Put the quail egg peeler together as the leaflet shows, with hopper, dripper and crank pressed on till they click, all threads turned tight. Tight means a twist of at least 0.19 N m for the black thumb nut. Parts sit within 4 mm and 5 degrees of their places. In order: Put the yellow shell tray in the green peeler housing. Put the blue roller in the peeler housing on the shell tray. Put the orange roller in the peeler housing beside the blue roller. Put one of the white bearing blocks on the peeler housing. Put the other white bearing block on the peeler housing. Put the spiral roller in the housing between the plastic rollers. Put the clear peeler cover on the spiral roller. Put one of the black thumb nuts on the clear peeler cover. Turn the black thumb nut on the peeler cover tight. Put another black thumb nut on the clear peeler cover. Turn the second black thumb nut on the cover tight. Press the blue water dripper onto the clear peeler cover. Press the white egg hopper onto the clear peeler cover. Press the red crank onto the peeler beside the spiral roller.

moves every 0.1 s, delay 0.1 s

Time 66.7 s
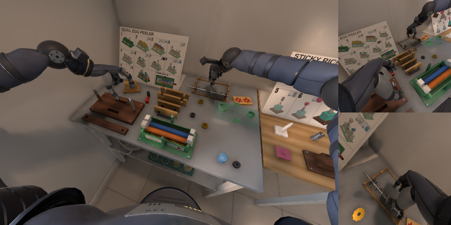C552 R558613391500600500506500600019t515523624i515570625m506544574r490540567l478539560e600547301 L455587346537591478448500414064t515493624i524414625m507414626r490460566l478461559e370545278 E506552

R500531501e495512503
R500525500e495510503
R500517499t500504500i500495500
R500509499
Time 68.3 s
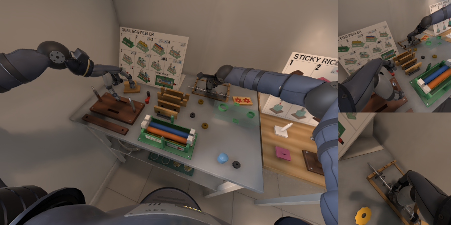C552 R558629391500600500505500600000t515535624i516556625m506544574r490540567l478539560e598555302 L455587346537591478448500414064t515493624i524414625m507414626r490460566l478461559e370545278 E506552

Rt502519492i505475490
Rt501520492i504478490m500500497r500500497l501500497
Rt501521492i504479491m500500497r500500497l501500497
Ri504480491m500500497r500500497
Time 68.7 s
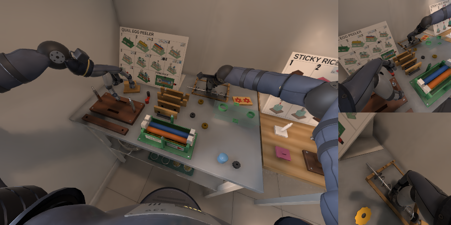C552 R558629391500600500505500600000t516535624i517551625m506544571r490540564l479539557e598555302 L455587346537591478448500414064t515493624i524414625m507414626r490460566l478461559e370545278 E506552

Rm500500497r500500497l500500498
R500494500m500500497r500500497l500500498
R500482500
R499472498500498500500m500500497r500501497l500501498
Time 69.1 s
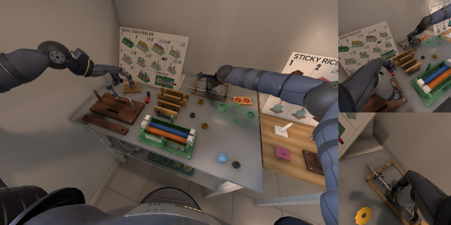C552 R558628391500600500505500600000t516535624i517551625m506544567r490540560l479539554e598555302 L455587346537591478448500414064t515493624i524414625m507414626r490460566l478461559e370545278 E506552

R496469494500495500500
R493472490500490500500
R489479485500481500500t505521492m500501498r499501499l500501499e513488491
R487485481500475500500e515492489
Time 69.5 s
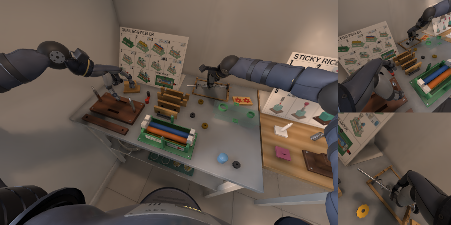C552 R556616389500600501497499600000t513535624i517551625m506544564r490541557l479540552e602549300 L455587346537591478448500414064t515493624i524414625m507414626r490460566l478461559e370545278 E506552

R485487479501472500500e514497490
R484489478501472500500r500502499l500501499e512499491
R483490478500472500500
R484491477500472500500
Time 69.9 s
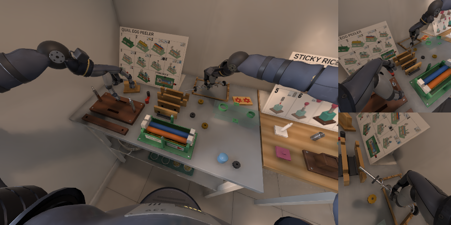C552 R550610380500600502459498591000t514535624i517551625m506545563r490542557l478541551e608547295 L455587346537591478448500414064t515493624i524414625m507414626r490460566l478461559e370545278 E506552

R483492477500472500500
R484494478500472500500
R484495478500472500500
R484496478500472500500
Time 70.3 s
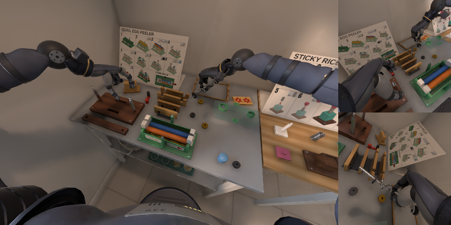C552 R543607371500600502426498567000t514535624i517551625m506545563r490543556l478542550e610549293 L455587346537591478448500414064t515493624i524414625m507414626r490460566l478461559e370545278 E506552

R484496478501472500500e496506504
R484497478501472500500t506521492i504482492e496505503
R484496478500472500500e492505507
R483496478500472500500
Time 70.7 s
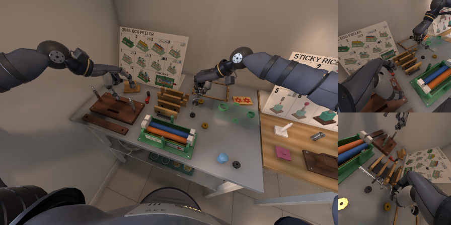C552 R537606363499600503407498536000t514535624i517551625m506545563r490543556l478542550e610552294 L455587346537591478448500414064t515493624i524414625m507414626r490460566l478461559e370545278 E506552

R484496478500472499500
R484496478500472499500
R484496478500473500500
R484496478501473500500e485500510
